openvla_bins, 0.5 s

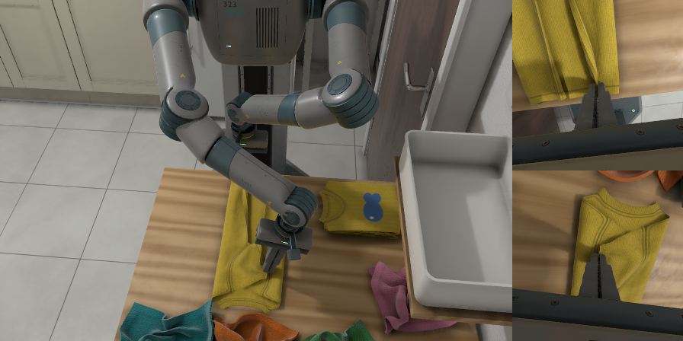R 33 247 1343, -23 64 73, -97 -22 -12, 2. L -32 12 1564, 1 68 74, -100 -6 7, 4. Base. Camera 1184, -1 -68 -74

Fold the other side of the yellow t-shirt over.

128 128 128 128 128 128 25 128 128 127 128 128 128 27 128 128 128
